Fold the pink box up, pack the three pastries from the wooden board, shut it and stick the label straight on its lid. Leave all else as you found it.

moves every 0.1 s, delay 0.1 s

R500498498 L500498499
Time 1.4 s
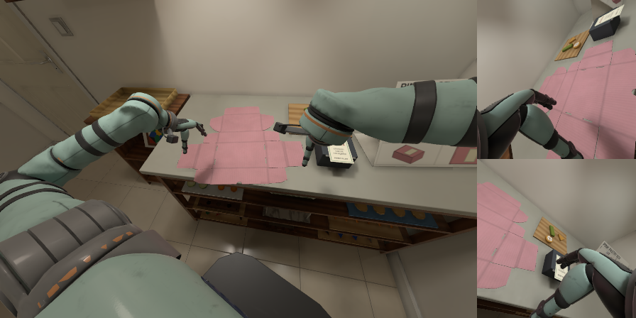C550 R546584324500600500555500584081t513490603i518589604m503590605e590518260 L457596351500600500445500416081t513510603i518411604m503411605e384567292 E533544

R500495498e497493499 L500495498e498490500
R500487498e492479496 L500487498501500500500e496473500
R500479498501500500500e488468493 L500479498e495460500
R500473497e487466492 L499474497e497458500
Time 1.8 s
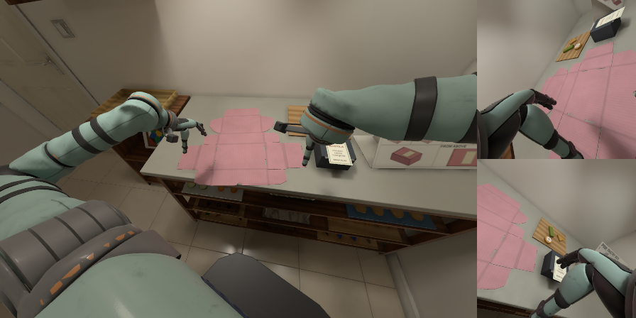C550 R546583325500600500555500584081t513490603i518589604m503590605e589517260 L458595352500600500445500416081t513510603i518411604m503411605e383564292 E533544

R500478497e490474495 L500478497e498467501
R501482499e491478497 L501480499e499470501
R501481500e490475496 L501479500e499467501
R501482500e491477497 L500482499e500469501
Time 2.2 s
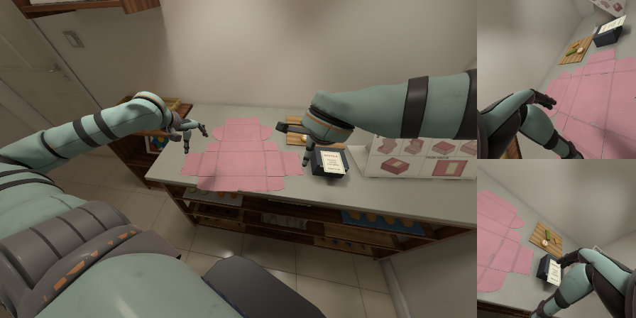C548 R549582329500600501555500584081t513490603i518589604m503590605e587513261 L460595357500600500445500416081t513510603i518411604m503411605e385557297 E533544

R501487499500500500500e491480499 L500487499e500471501
Re493487500 L501494499500500500500e500480503
Le500493501
hold
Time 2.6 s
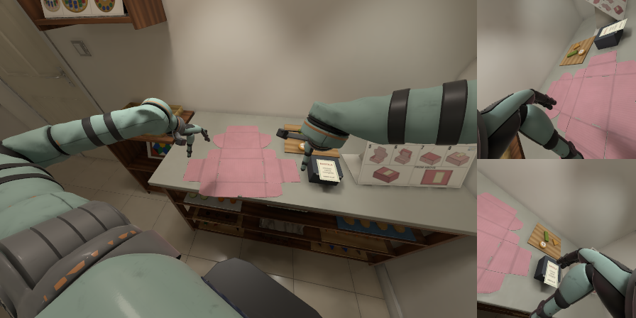C547 R551586332500600500555500584081t513490603i518589604m503590605e586511263 L462599359500600500445500416081t513510603i518411604m503411605e387552301 E533544

R501498500
hold
R500497498500500500500 L500497498
Ri499500500m500494500
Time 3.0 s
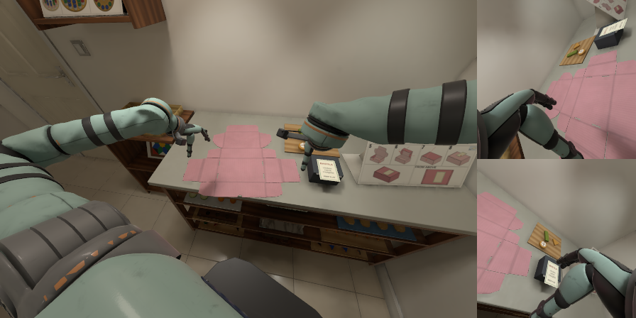C547 R551586332500600500555500584081t513490603i518589604m503590605e586511262 L462598359500600500445500416081t513510603i518411604m503411605e387552300 E533544

R500498498i497500500m500472495
Ri496500500m501453477
Ri496500500m502458464
Rm503477467
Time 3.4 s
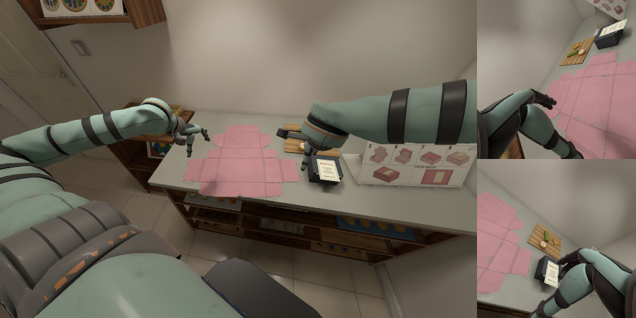C547 R551586332500600500555500584067t513490603i514589604m503550591e586511262 L462598359500600500445500416081t513510603i518411604m503411605e387552300 E533544

hold
hold
Rm500500495
hold
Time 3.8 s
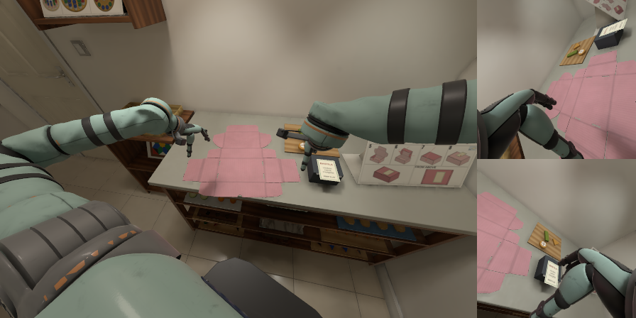C547 R551586332500600500555500584060t513490603i513588604m505537566e586511262 L462598359500600500445500416081t513510603i518411604m503411605e387552300 E533544

L500499499
L499501501499500499500e501511500
L500505503499500498500e502525501
L504510504499502498500e506535504
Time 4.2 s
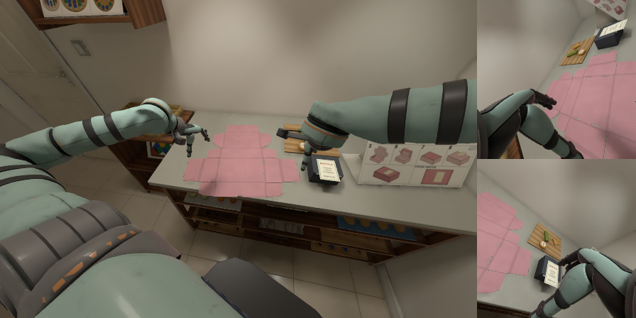C547 R551586332500600500555500584060t513489603i513588604m505537562e586511262 L462599360501600499445500416081t513510603i518411604m503411605e386554300 E533544

L513515504497504497500e511543508
L526520502496508496500e521553513
L542521499496513495500e534558519
L560519494496518495500e547556525
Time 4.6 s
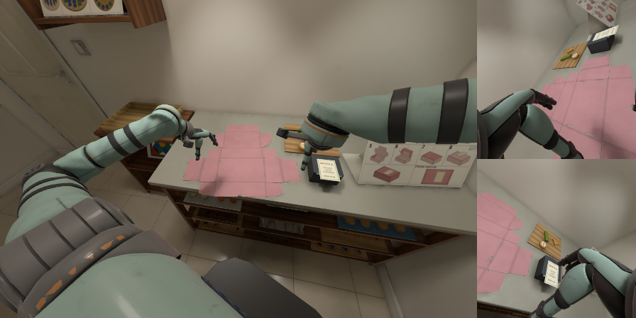C547 R551586332500600500555500584060t513489603i513588604m505537562e586511262 L471607362506600493437498422081t513510603i518411604m503411605e392573304 E533544

L576513487498523496500e559549529
L586504480500527498500e569540531
L589495473503530499500e574528530
L585488467506531499500e573516525
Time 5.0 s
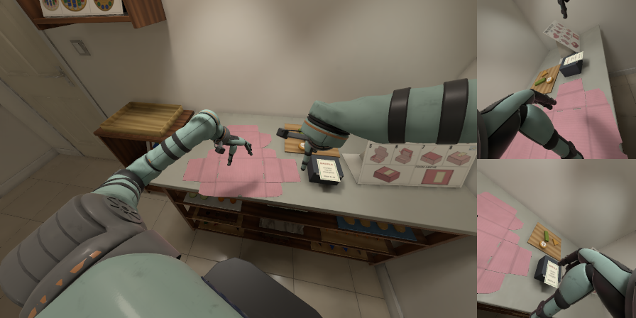C547 R551586331500600500555500584060t513489603i513588604m505537562e586511262 L505613355506599488413499451081t513510603i518411604m503411605e417594316 E533544

L575483465507529500500e568507519
L560482466507524500500e558500514
L543485472507518500500e543498508
L525489482505512500500e527498504
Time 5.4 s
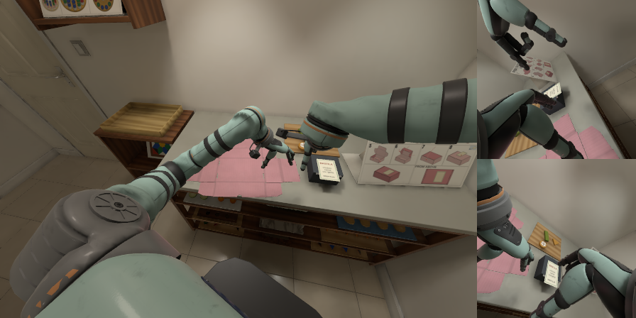C547 R550586331500600500555500584060t513489603i513588604m505537562e585511262 L534607341501600497401501489081t513510603i518411604m503411605e446598325 E533544

L510494492
L502497497
hold
hold
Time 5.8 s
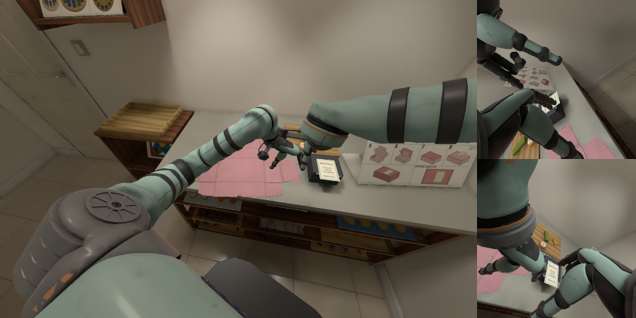C547 R550586331500600500555500584060t513489603i513588604m505537562e585511262 L539605338501600500400501497081t513510603i518411604m503411605e454597327 E533544

L500499499
hold
hold
L500497498
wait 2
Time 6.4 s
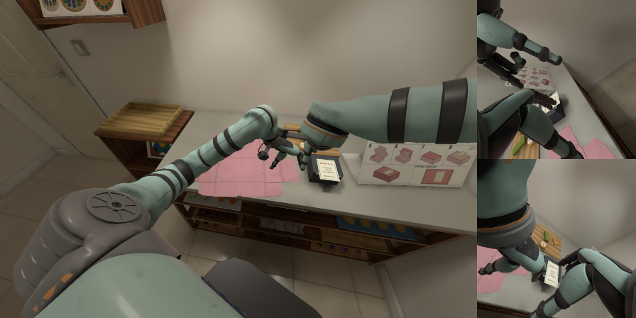C547 R550586331500600500555500584060t513489603i513588604m505537562e585511262 L539605338501600500400501497081t513510603i518411604m503411605e453597327 E533544

hold
R500498498500500501500
R499497498500501505500
R498495498499503511500
R497492498499504517500
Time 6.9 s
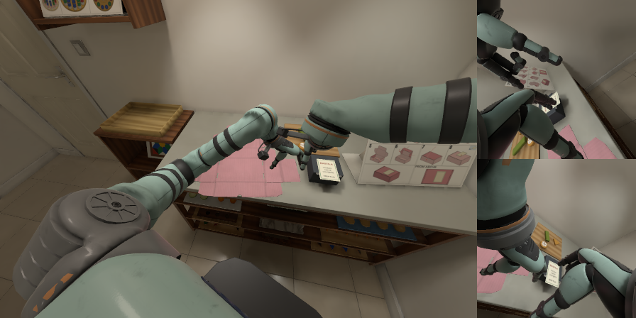C547 R550586331498600500555501583060t513489603i513588604m505537562e586511262 L539605338501600500400501497081t513510603i518411604m503411605e454597327 E533544

R497486499499506523500e526511489
R500479500500508530500e532513484
R503470501502510537500e538518479
R503464501502513543500e540523475
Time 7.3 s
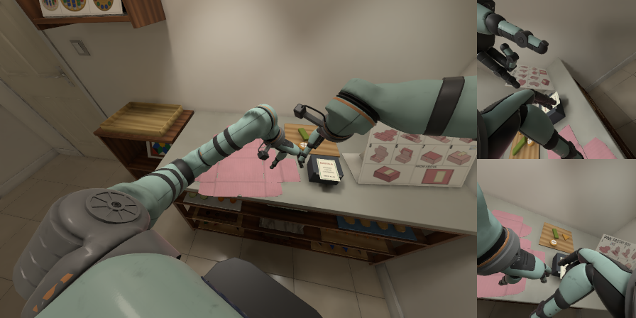C547 R548580332463593501559523578060t513489603i513588604m505537562e597515257 L539604338501600499400501497081t513510603i518411604m503411605e454597327 E533544

R498465501500516549500e535529478
R486470502496520555500e526532485
R475476504489523560500e516534495
R471479506481526565500e510535500
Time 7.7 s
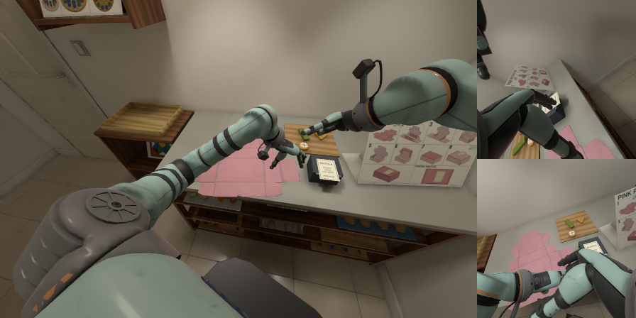C547 R543564334413546517545563564060t513489603i513587604m505537562e611526248 L539604338501600500400501497081t513510603i518411604m503411605e453597327 E533544

R477480510474528569500e507535501
R490483513468529573500e505540502
R504488514467529574500
R515493512471528570500
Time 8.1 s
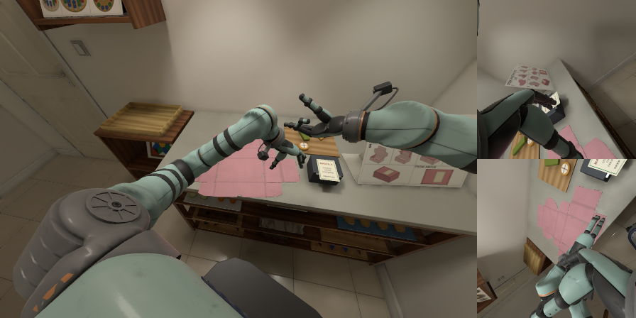C547 R535553340424466555476594525060t513489603i513587604m505537562e614540248 L539605338501600499400501497081t513510603i518411604m503411605e453597327 E533544

R521495506480525563500e502547495
R524496497488523556500e500547493
R530498490492523553500e499546491
R537503486493523553500e497545489
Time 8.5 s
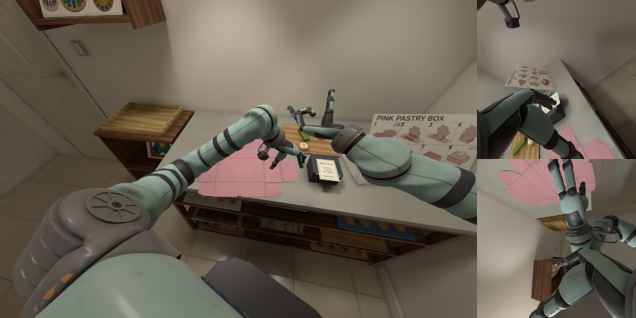C547 R547550344499450587412542523060t513489603i513587604m505537562e615558246 L539605338501600500400501497081t513510603i518411604m503411605e453597327 E533544

R545512483493524555500e495544487
R551524480491525557500e494542485
R552538477490525559500e493540484
R548548474490526559500e492536483
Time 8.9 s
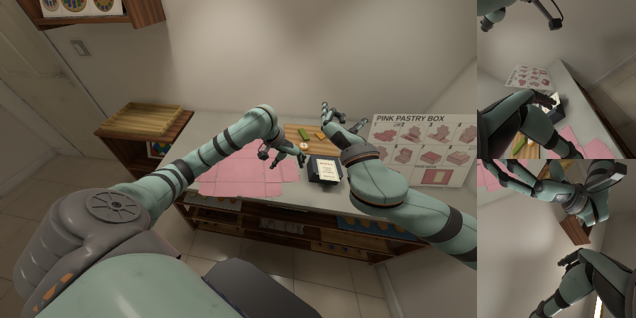C547 R569558338559489580421473555060t513489603i513587604m505537562e615576240 L539605338501600500400501497081t513510603i518411604m503411605e453597327 E533544

R539552471490526557500e490532484
R527552469490525553500e489528487
R516548470491524547500e489524490
R508541472493523541500e489520492
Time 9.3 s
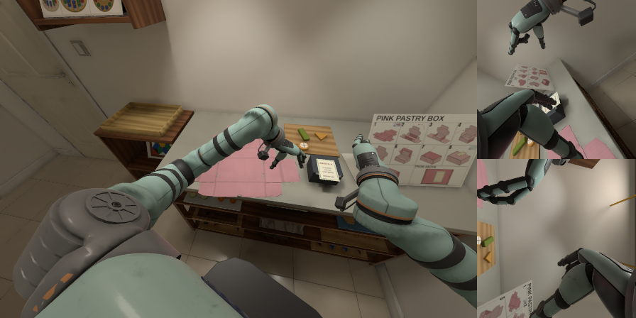C547 R587583325564557551488441580060t513489603i513587604m505537562e612590232 L539605338501600500400501497081t513510603i518411604m503411605e453597327 E533544

R503535474494521535500e490517493
R501529476494519528500e491515494
R499523478495516523500e492513495
R499518481496514518500e493510495
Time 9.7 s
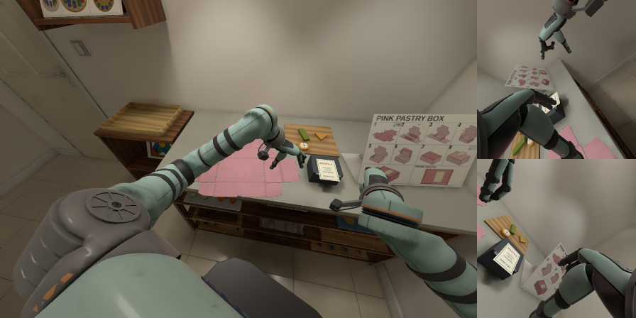C547 R589600313536589528542457580060t513489603i513587604m505537562e608597228 L539605338501600500400501497081t513510603i518411604m503411605e453597327 E533544

R499513485496512514500e494508497
R498509489497509510500e496505498
R498505492498506506500e497504499
R499501495499503503500
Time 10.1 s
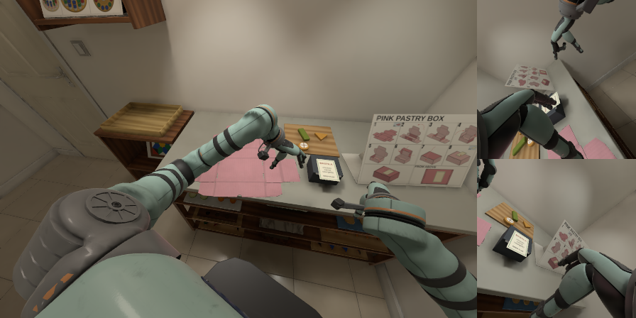C547 R588608306519596519564473572060t513489603i513587604m505537562e606601226 L539605338501600500400501497081t513510603i518411604m503411605e453597327 E533544

hold
hold
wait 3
R499498498
hold
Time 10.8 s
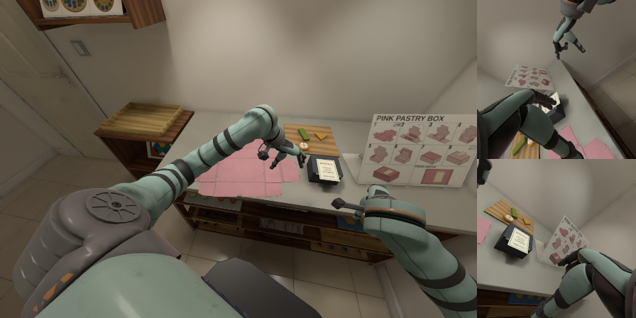C547 R587608305517597517567476571060t513489603i513587604m505537562e605602225 L539605338501600500400501497081t513510603i518411604m503411605e453597327 E533544

hold
R500498499
B502504503
B507512510
B512522520
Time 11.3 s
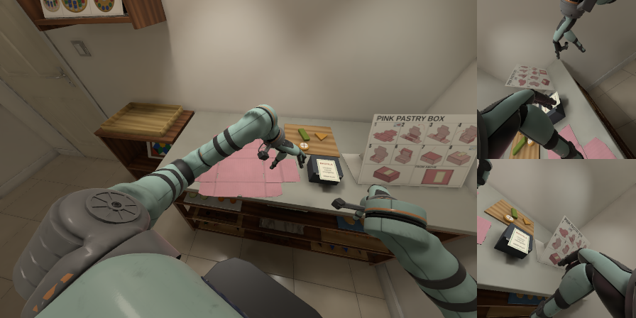C547 R587608305517597518567476571060t513489603i513587604m505537562e604602226 L539604339501600500400501497081t513510603i518411604m503411605e453597328 E533544

B517532529
B522540536
B525547541
B527553545
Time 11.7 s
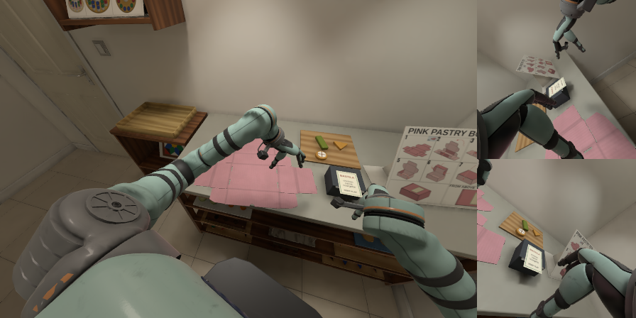C547 R587608305517597518567476571060t513489603i513587604m505537562e604602227 L539605339501600500400501496081t513510603i518411604m503411605e452597328 E533544

B529556548
B529556549
B527554548
B526550544
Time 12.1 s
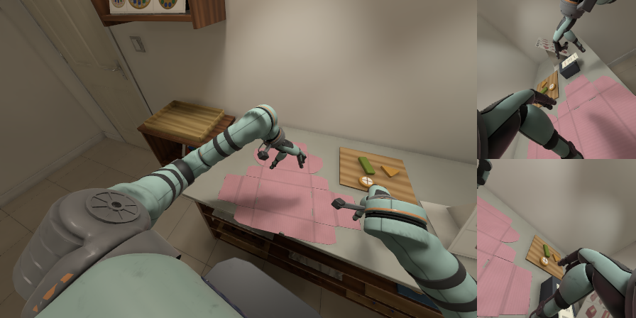C547 R587608304517597517567476571060t513489603i513587604m505537562e605602225 L539605338501600500400501497081t513510603i518411604m503411605e453597327 E533544

B523544539
B519536532
B515527524
B510517515
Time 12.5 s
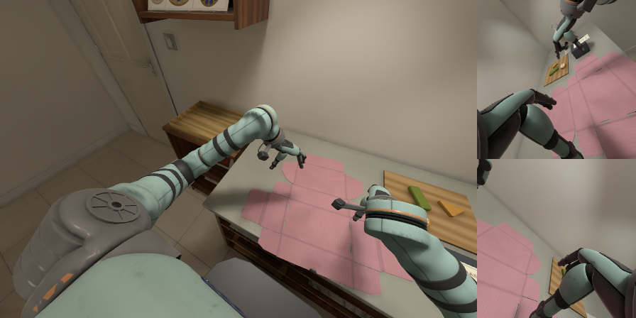C547 R588608304517597517567476571060t513489603i513587604m505537562e606602223 L539605337502600499400502497081t513510603i518411604m503411605e454597325 E533544

B504507507
hold
hold
hold
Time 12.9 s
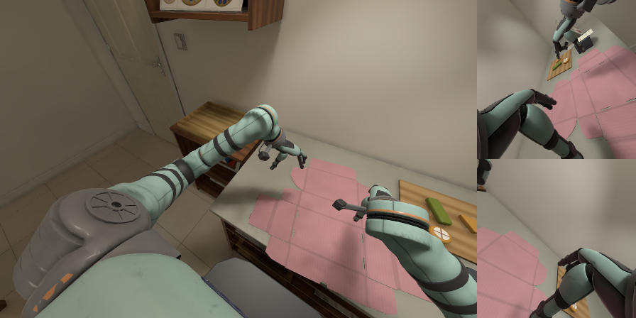C547 R588608304517597517567476571060t513489603i513587604m505537562e605602224 L540605337501600500400501497081t513510603i518411604m503411605e454597326 E533544

hold
hold
hold
hold
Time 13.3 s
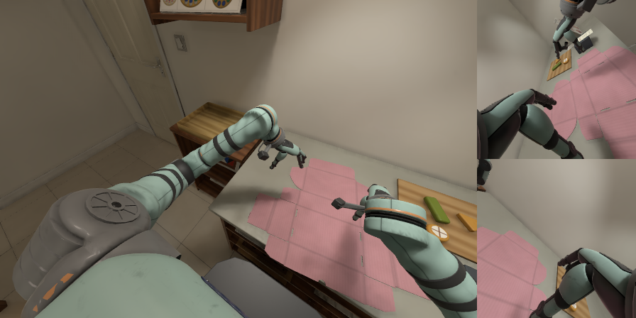C547 R587608305517597517567476571060t513489603i513587604m505537562e605602225 L539605338501600499400501497081t513510603i518411604m503411605e454597327 E533544

hold
E492502
E469506
E436513
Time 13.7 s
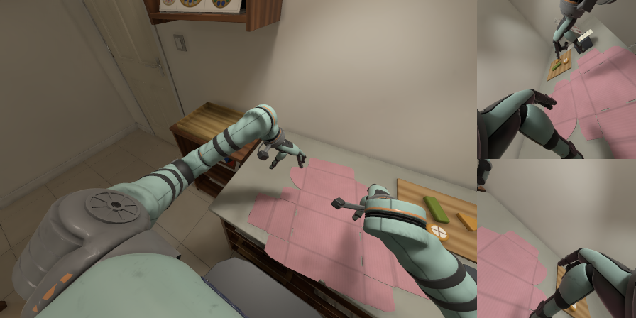C547 R587608305517597518566476571060t513489603i513587604m505537562e605602226 L539605338501600500400501496081t513510603i518411604m503411605e453597327 E533544

E404519
E382524
E375525
E385524
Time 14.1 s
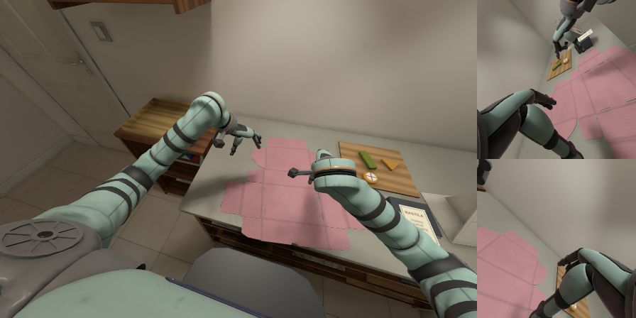C552 R556607331510597522537476590060t513489603i513587604m505537562e600600263 L499603345501600500408501461081t513510603i518411604m503411605e423595304 E512548

E410518
E445511
hold
hold
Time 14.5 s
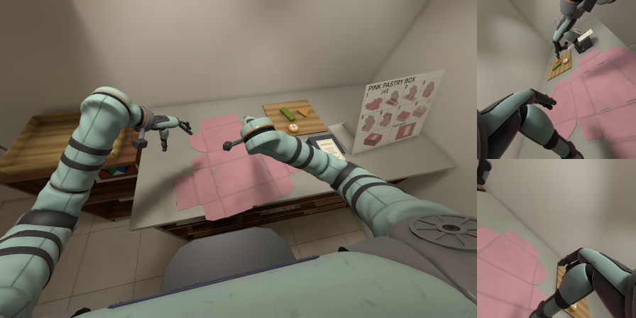C556 R510605345499597524497476597060t513489603i513587604m505537562e578599302 L452601335501600501432501427081t513510603i518411604m503411605e399594266 E488553

hold
hold
hold
hold
L510505501500502500500
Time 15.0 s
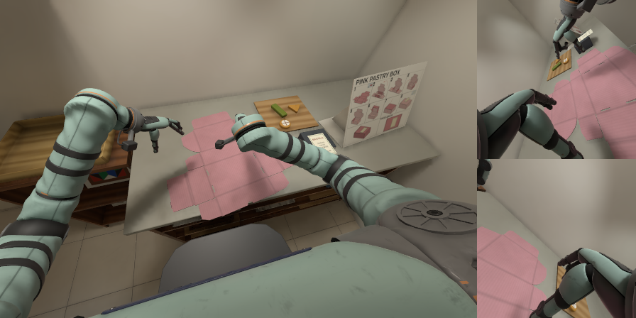C557 R506605346499597524494476597060t513489603i513587604m505537562e576599305 L448601333501600501434501424081t513510603i518411604m503411605e398594263 E486553

L520512504500504500500
L530519507500506500500
L537524509500507500500
L540526509501508500500e532515510
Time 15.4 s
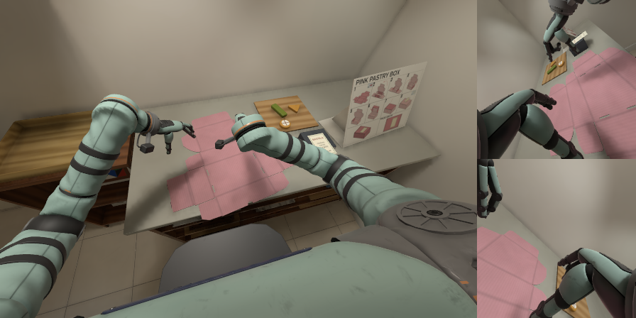C557 R506605346499597524494476597060t513489603i513587604m505537562e576599305 L458609336501600500429501429081t513510603i518411604m503411605e404596265 E486553

L541527509501509500500e534514509
L541527509501509500500
L541527508501508500500
L538529508501507500500
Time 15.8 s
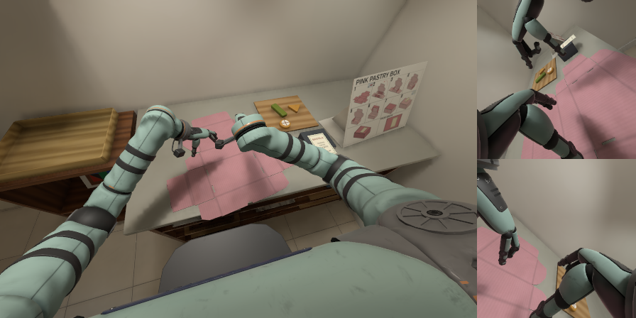C557 R506605346499597524494476597060t513489603i513587604m505537562e576599304 L476621340501600500421501439081t513510603i518411604m503411605e418601270 E486553

L533531507501507500500e520499509
L522533504501505500500e509498506
L511533502e503499502
L504532500e502502498
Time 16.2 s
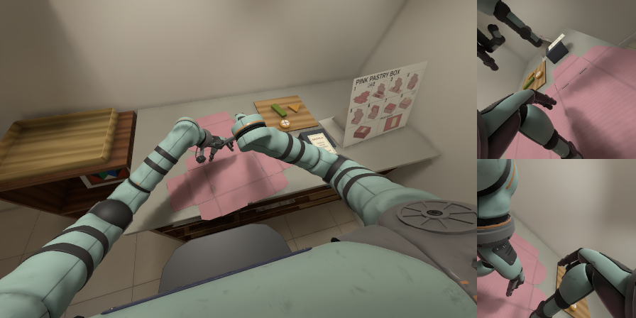C557 R506605346499597524494476597060t513489603i513587604m505537562e575599304 L488634343501600500416500446081t513510603i518411604m503410605e426602273 E486553

L500529499e500502498
L499524499e498499500
L499518499
L499510499
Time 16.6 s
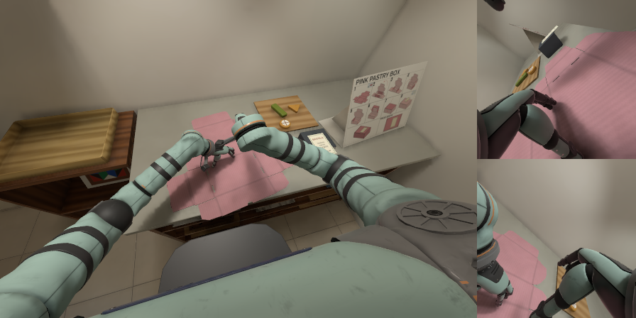C557 R506605346499597524494476597060t513489603i513587604m505537562e576599304 L489649343501600500416501446081t513510603i518411604m503410605e427602273 E486553

hold
hold
hold
R498503495t500502501i500499500 L500501499
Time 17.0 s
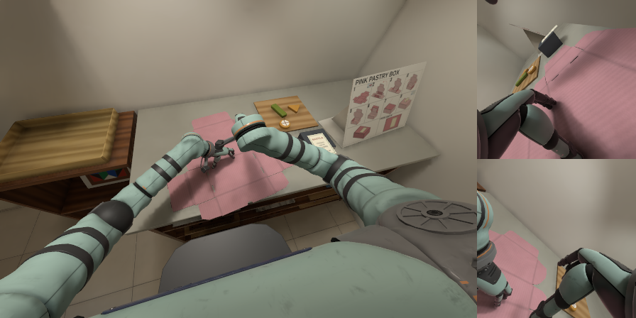C557 R506605346499597524494476597060t513489603i513587604m505537562e576599305 L489650344502600502416502446081t512510603i518411604m503410605e427603273 E486553

R495508489t500506502i500494502 L498501500499501501500
R492513484t500502501i500498501 L491501504499502501500
R491516480t500505501i500498500 L483501508500503501500m500500501
R490518478t500505501i500498500 L479500511500503501500
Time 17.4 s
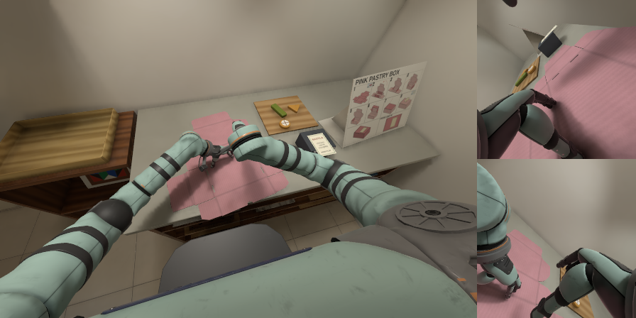C557 R503610341499597524494476597055t513493604i513583606m505537562e574602303 L487650345502600501415502448081t514511603i518411604m504408605e426602273 E486553

R489518478t500516503i500487502m500500498 L477500512499503501500m499503502
R490518478t500502500i500501498m500499500e495509491 L477500512499503501500m499504502
R490518478t500500496i500503494m500500501 L477501512500503501500t498500500m498505502
R490519479t500499492i500502490m500500501 L477501512500503501500m498507501
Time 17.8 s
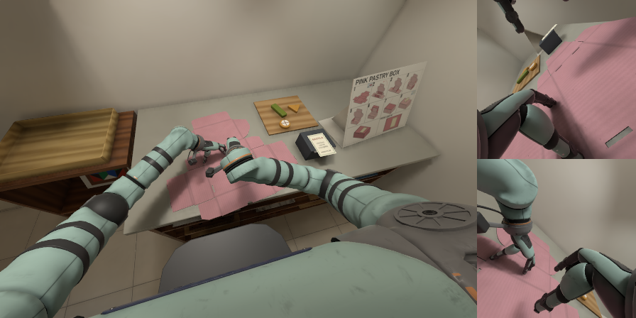C557 R499617332499597525494475597039t513503607i513573608m505537561e571607297 L479650350501600501412502452081t514510603i518411604m505406605e424599276 E486553

R490518478t500500494i500500493 L477500511499503501500m498508501
R490518478t500503493i500498493 L477500511499503501500m498508501
R489519479t500505493i500497494 L477501511500503501500m499507501
R490518479t500505493i500496494e494506492 L478501511500503501500t499501500m499507501
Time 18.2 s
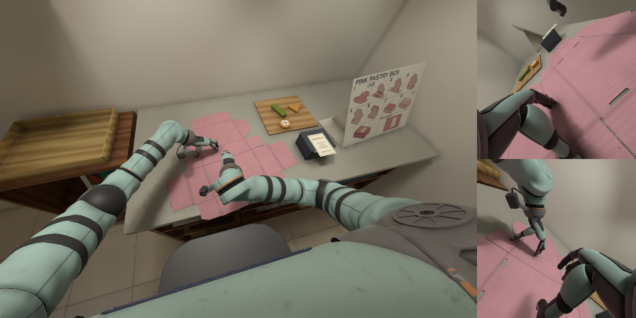C557 R494627322499597525494475597039t513504598i513573597m505537562e568612291 L468650356502600501410502457081t513510603i518411604m504409605e424595279 E486553

R491517479t500505494i500495496e494505492 L480501510499503501500
R492514483t500504498i500498500e495505492 L487500506
R494510487t500507500i501492498m500500498e496504494
R497505492t500501499i500499499m500499500 Lt501499500m498506501
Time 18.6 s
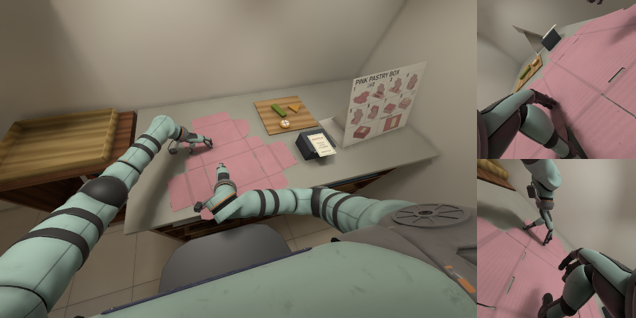C557 R490635314499597525494475597030t513510592i513569592m505537562e565614287 L462650360502600501408502460081t512511603i518411604m504410605e426591283 E486553

Rt500504499i500496498m500500499
Rt499498499i499503500m500500501
hold
Rt500498500 Lm499505502
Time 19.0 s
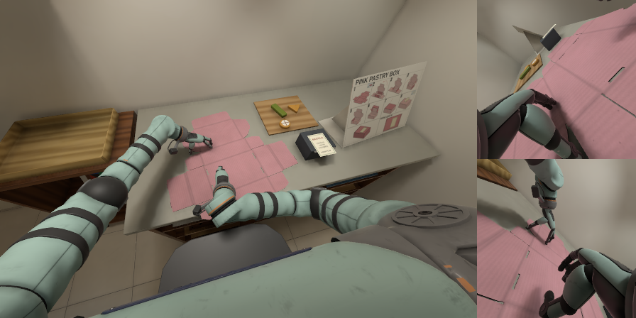C557 R490636312499597524494476597026t513513591i513565591m505537561e565615286 L462650360502600501408502460081t513510603i518411604m503411605e426591283 E486553

hold
R500499500 L499501499
R499499501
hold
hold
